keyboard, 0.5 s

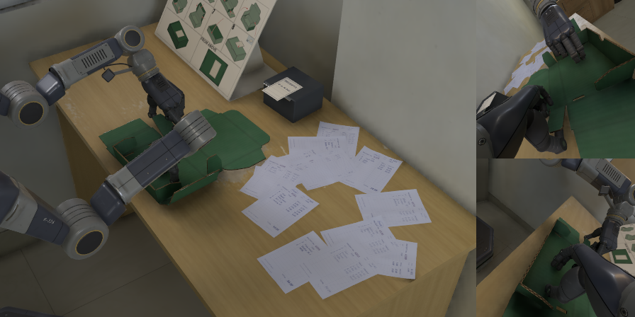R -165 1042 1093, 0 100 0, -59 0 80, 37, tips 15 20 125, 23 73 126, 6 72 125, -10 40 66, -21 39 60. L -183 1050 1285, 5 100 -5, -76 7 64, 29, tips 16 -17 107, 16 -78 108, 6 -43 74, -10 -40 66, -21 -39 59. Base. Camera 1060, 0 67 74, 100 0 0

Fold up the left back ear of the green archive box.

R> z2 index 1 0 -1 L> d18 r28 s22 x1
